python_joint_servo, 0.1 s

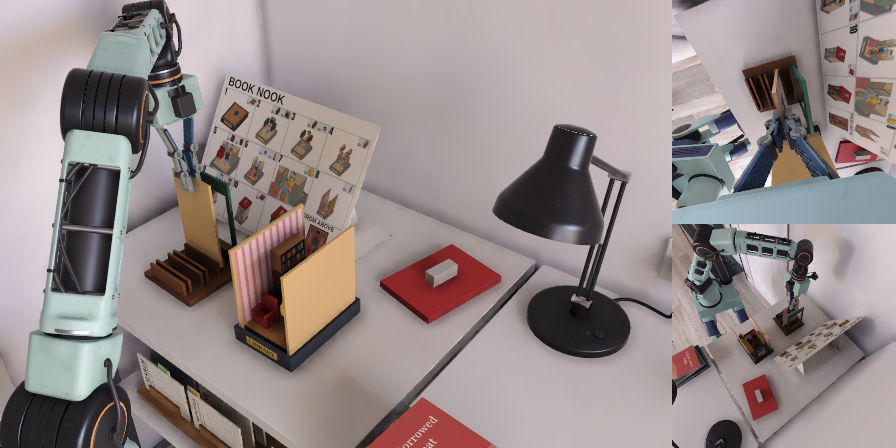R joints -38 33 24 66 -19 90 -42, 391 405 199, 3 -15 -99, 98 20 0, 5. Torso joints 184. Base. Camera -19 -599 817, 48 67 -57, 80 -60 -3
arm.servo_j([-0.664, 0.581, 0.410, 1.147, -0.326, 1.574, -0.725])
arm.gripper.move(0.005)
torso.move(0.184)
base.move(0.000, 0.000, 0.000)

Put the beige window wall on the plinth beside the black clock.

arm.servo_j([-0.658, 0.543, 0.415, 1.103, -0.308, 1.636, -0.727])
arm.gripper.move(0.000)
